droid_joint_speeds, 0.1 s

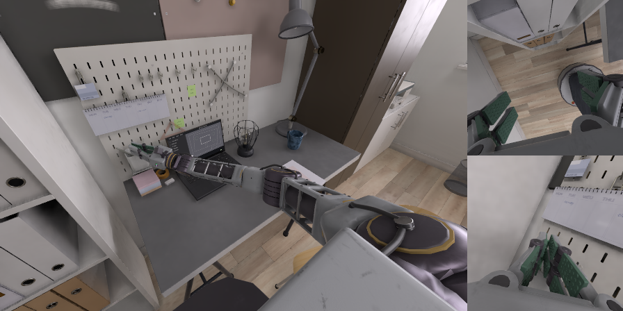R joints 54 26 -65 56 27 28 22, 847 -84 233, 73 65 21, 62 -76 17, 7. L joints 99 79 -87 118 -83 100 -140, 466 366 324, 0 0 -100, 0 -100 0, 112. Torso joints 339. Camera 97 -49 694, 64 -46 -62, -58 -81 0

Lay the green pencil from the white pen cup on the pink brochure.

[0.00, 0.09, 0.05, 0.23, 0.02, -0.16, -0.01, 1.00, 0.00, 0.00, 0.00, 0.00, 0.00, 0.00, 0.00, 0.00, 0.000]
